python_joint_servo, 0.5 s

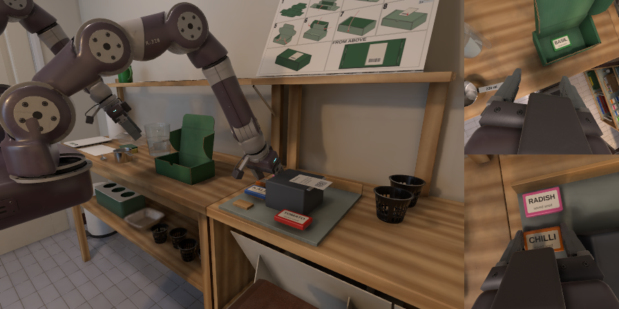R joints 19 47 15 91 -59 -12 42, 591 -332 830, 57 -1 -82, 0 -100 1, 74. L joints 4 -18 53 112 78 19 -107, 415 141 958, 48 -28 -83, -51 -86 0, 80. Torso joints 667. Base. Camera -69 -756 1134, 72 64 -27, 66 -75 -3
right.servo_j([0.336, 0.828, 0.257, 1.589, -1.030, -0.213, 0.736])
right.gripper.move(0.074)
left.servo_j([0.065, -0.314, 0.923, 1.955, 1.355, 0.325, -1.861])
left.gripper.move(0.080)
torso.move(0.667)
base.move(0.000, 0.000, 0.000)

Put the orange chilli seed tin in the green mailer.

right.servo_j([0.336, 0.634, 0.224, 1.804, -1.089, -0.210, 0.798])
right.gripper.move(0.068)
left.servo_j([0.065, -0.316, 0.924, 1.956, 1.356, 0.325, -1.862])
